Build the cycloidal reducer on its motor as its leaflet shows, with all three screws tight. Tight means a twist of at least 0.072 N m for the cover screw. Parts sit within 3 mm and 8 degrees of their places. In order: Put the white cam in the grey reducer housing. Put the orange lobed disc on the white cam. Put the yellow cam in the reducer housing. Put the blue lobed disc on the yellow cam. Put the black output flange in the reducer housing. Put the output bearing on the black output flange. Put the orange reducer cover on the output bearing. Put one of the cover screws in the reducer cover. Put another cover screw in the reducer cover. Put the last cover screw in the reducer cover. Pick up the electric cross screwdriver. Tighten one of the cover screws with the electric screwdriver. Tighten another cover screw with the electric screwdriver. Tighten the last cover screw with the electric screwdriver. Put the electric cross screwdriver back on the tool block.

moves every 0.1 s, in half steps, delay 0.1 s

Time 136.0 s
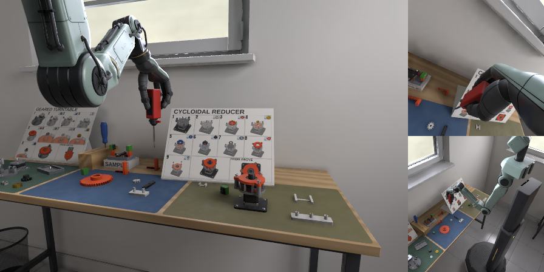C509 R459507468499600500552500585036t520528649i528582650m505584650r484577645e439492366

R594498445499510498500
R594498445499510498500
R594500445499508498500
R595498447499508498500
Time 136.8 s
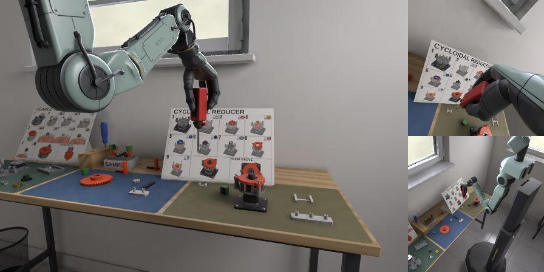C509 R501507444499600500562501578036t522528649i528583650m505583650r484577645e445494357

R594498445500510497500
R594498445499508498500
R595496447499508498500
R592496449499508498500
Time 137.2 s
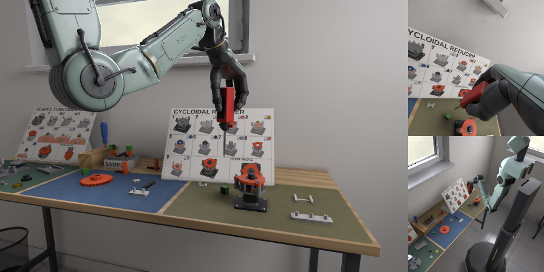C509 R523507432499600500567500574036t522528649i528583650m505583650r484577645e451493357

R586498451499508498500
R577500456499508498500
R564504461499506498500t502535488
R543512474499504498500
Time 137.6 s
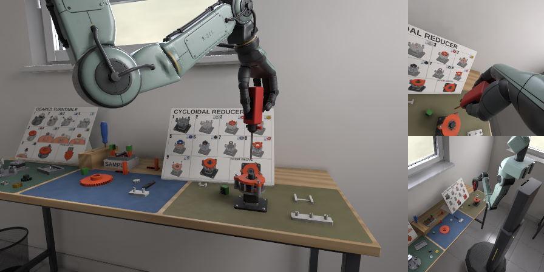C509 R540508423499600500571501570036t522528649i528583650m505583650r484577645e458491358

R519524488
R503522498
hold
hold
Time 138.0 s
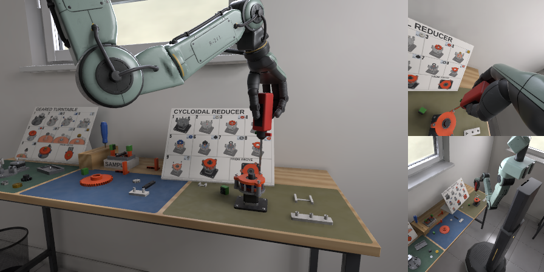C509 R543512421500600499572501570036t521528649i528583650m505583650r484577645e458492357

R498498501
hold
hold
R499500498
R499504496
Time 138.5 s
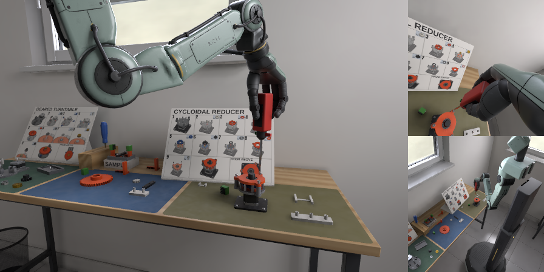C509 R543512421500600499572501570036t521528649i528583650m505583650r484577645e458492357

R498506494
R498506494
R499506496
R500506500
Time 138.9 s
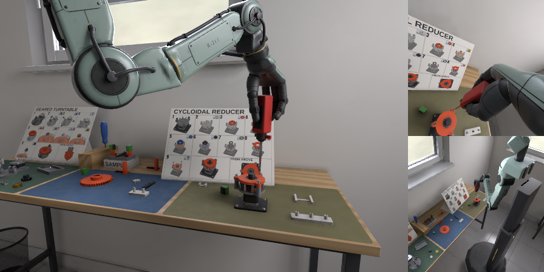C509 R542514420500600499572501570036t521528649i528583650m505583650r484577645e457492356

R500504500
R500504500
R500504500
R500504500
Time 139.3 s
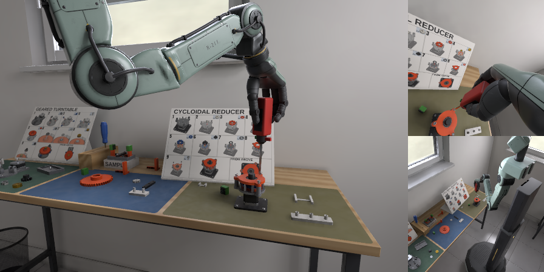C509 R542515420500600499572500570036t521528649i528583650m505583650r484577645e456492356

hold
hold
R500498500
R500492500
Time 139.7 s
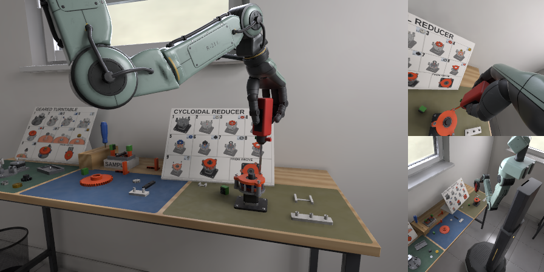C509 R542516420500600499572501570036t521528649i528583650m505583650r484577645e456492356

R499488498
R499486498
R497492500
R497498500
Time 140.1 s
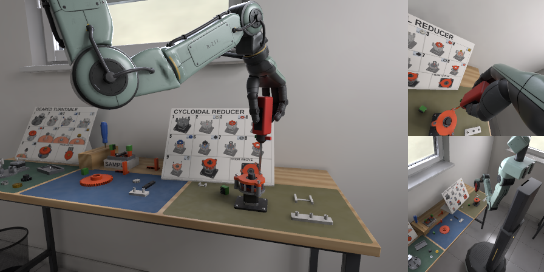C509 R542514420500600499572500570036t521528649i528583650m505583650r484577645e457492356

R497504500
R499508498
R499508498t501534488m501487495
R499504498
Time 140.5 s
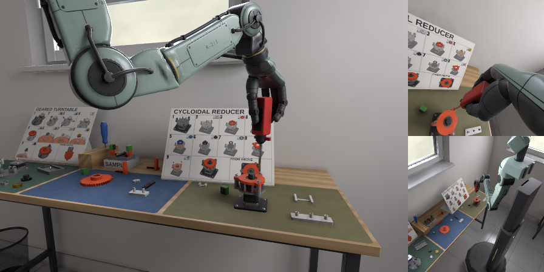C509 R542515420500600499572500570036t521528649i528583650m505583650r484577645e456492355

hold
R500504500
R500504500500500500500
hold
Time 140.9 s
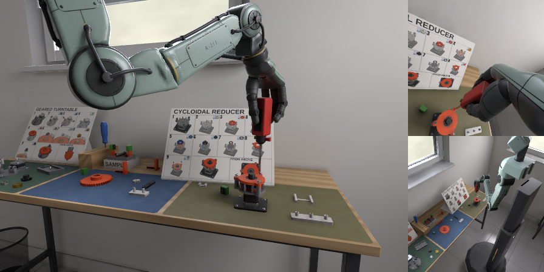C509 R542515420500600500572500570036t520528648i528582650m506583650r484577645e456492355

hold
hold
hold
hold
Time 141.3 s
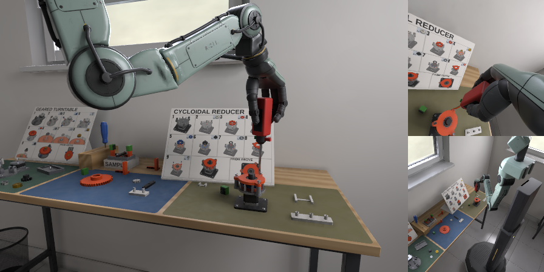C509 R542515420500600500572500570036t520528648i528582650m506583650r484577645e456492355

R497500500
R497494500
R500490500
R503488500
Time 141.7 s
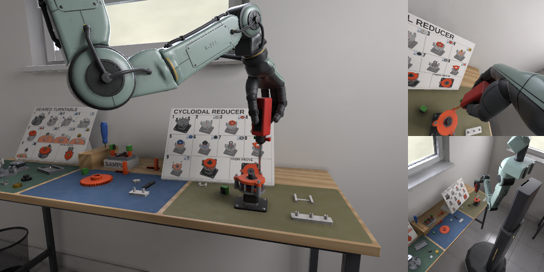C509 R542515420500600500572500570036t520528648i528582650m506583650r484577645e456492355

R504492499t503535489i498477493
R506496501
R506502501
R503508500
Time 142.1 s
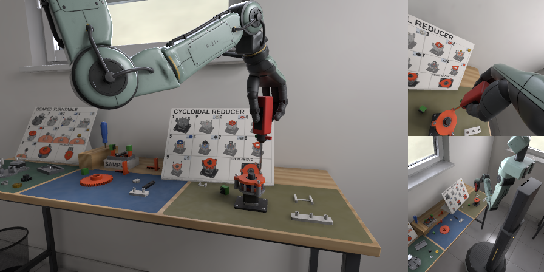C509 R543514420500600500572500570036t520528648i527582650m506583650r484577645e457492356

R500508500
R497504500
hold
R500500500
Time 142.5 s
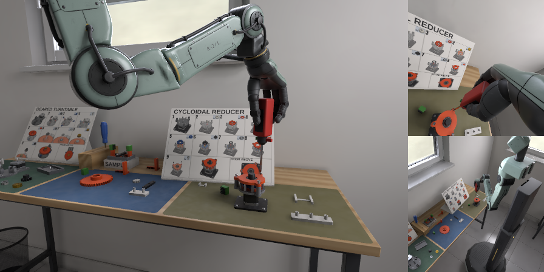C509 R543516420500600500572500570036t520528648i527582650m506583650r484577645e456492355

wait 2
R500504500
R500510500
R499512498
R499516498
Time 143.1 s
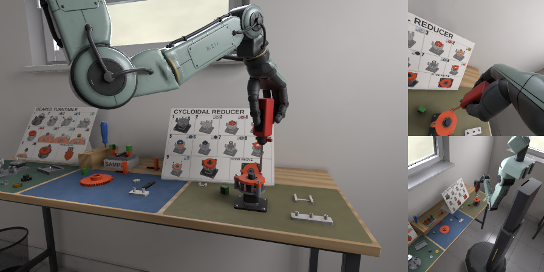C509 R543516420500600500572500570036t520528648i527582650m506583650r484577645e456492355

R500516500
R500516500
hold
hold
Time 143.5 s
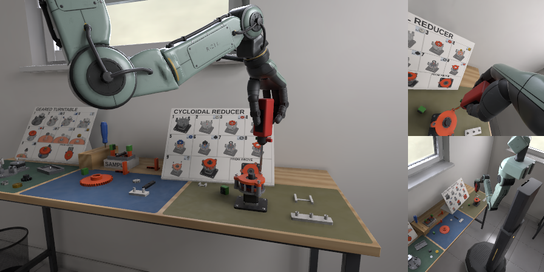C509 R543516420500600500572500570036t520528648i527582650m506583650r484577645e456492355

R500516500
hold
R500518500
hold
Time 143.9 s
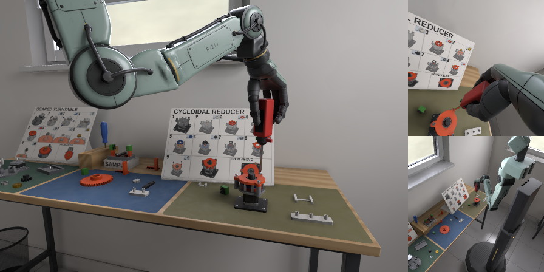C509 R543516420500600500572500570036t520528648i527582650m506583650r484577645e456492355

hold
hold
hold
hold
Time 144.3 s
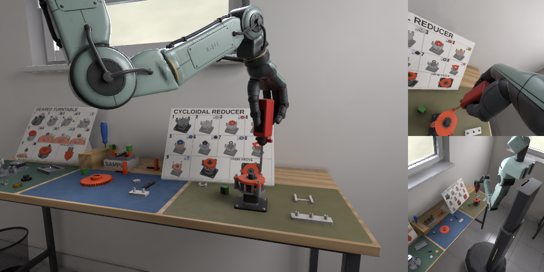C509 R543516420500600500572500570036t520528648i527582650m506583650r484577645e456492355

R499518498
hold
hold
hold
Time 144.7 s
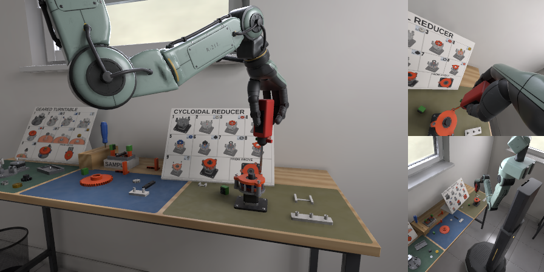C509 R543517420500600500572500570036t520528648i527582650m506583650r484577645e456492355

hold
R498518501
hold
hold
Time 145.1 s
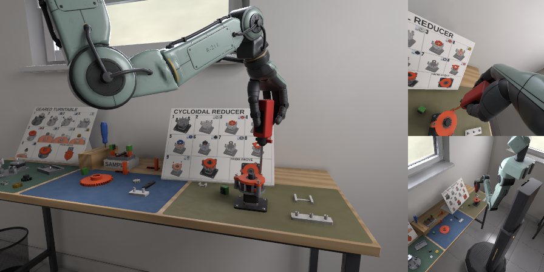C509 R543517420500600500572500570036t520528648i527582650m506583650r484577645e456492355

hold
R499518498
hold
hold
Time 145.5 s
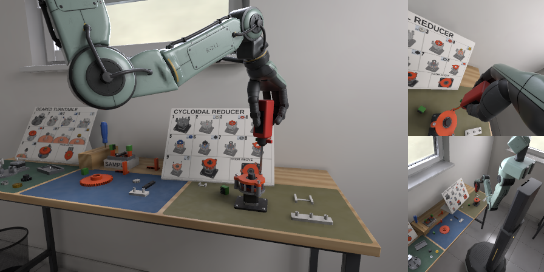C509 R543517420500600500572500570036t520528648i527582650m506583650r484577645e456492355

Ri500478493m500488496
hold
Rt510535489
R502516499t514536489i499482495m499485496
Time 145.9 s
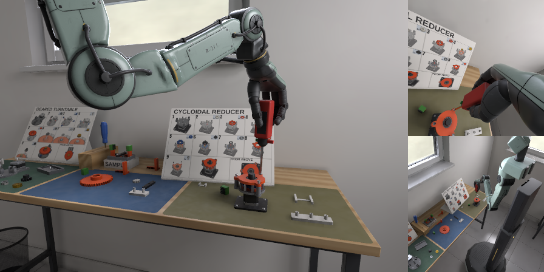C509 R543517420501600500571500571036t509527647i528578649m507585650r484577645e456492355

Rt518537489
R502516499t520538489i499485496
Rt521538488i499485495
R502518499
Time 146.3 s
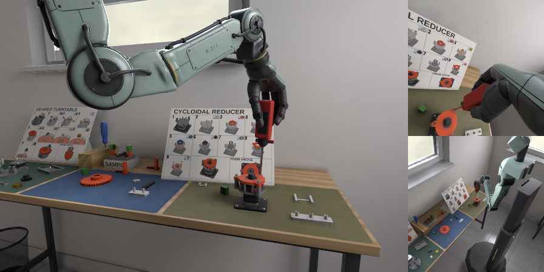C509 R543517420501600500570499571036t509527647i528578649m506585650r484577645e456492355

Rt523538488
hold
Rt524538487m499485495
Rt525539487
R500516500498504501500
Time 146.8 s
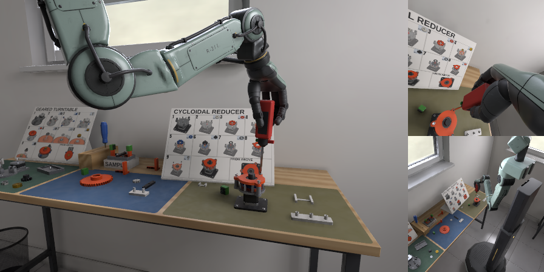C509 R543517420501600500570499572036t510527647i528578649m506585650r484577645e456492355

R500508500498492501500t525539487i498484495
R500502500500478503500
R501498502501470502500t524539487i498482495
R500496503500468500500
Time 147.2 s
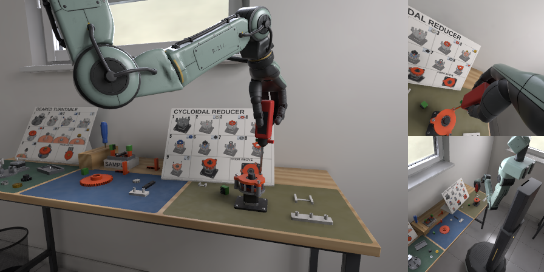C509 R543517420500600500556500583036t518527648i527581650m506584650r484577645e459492355

R500496503500472500500
R500494503500478500500t515538486i499479493m499488496
R498494501500484500500
R500494500500488500500t510537487m500490497
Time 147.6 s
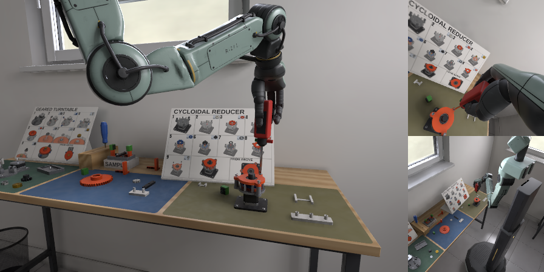C509 R543517420500600500538500593035t526528648i526583650m504582650r484577645e463490356

R500494500500492500500
R498494501500494500500t506535488i501477493
hold
hold
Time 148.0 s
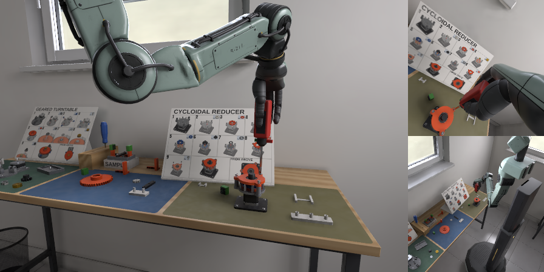C509 R543517420500600499532500595035t528529648i526584650m504581650r484577645e465490357

Rt502535488i500476493
hold
R499494498500500500500
R499494498500496500500t501535488
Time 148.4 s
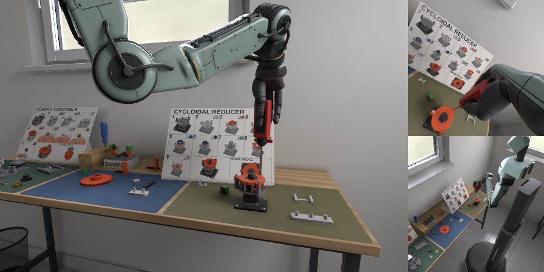C509 R543517420500600499532500595035t528529648i526584651m504581650r484577645e465490357

R500494500500492500500
R500494500500492500500t500534488
hold
R499500498501500502500t498534488m501490496
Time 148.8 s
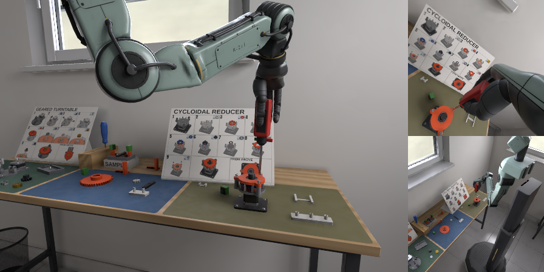C509 R543516420501600500527500596035t527529648i526584651m504581650r484577645e466489357

hold
hold
R499490498t498534488
R497480500500502500500
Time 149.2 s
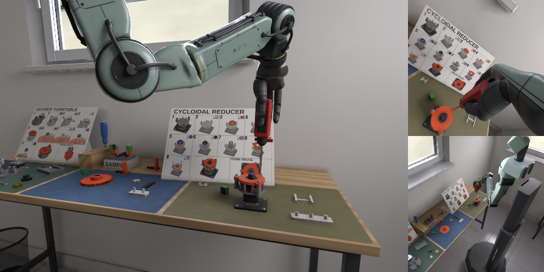C509 R543516420500600500527500596035t525529648i526584651m505582650r484577645e466489357

R492466499500514500500
R480458497500528500500
R465464494499534498500
R453478491497536500500t499534489m501488496
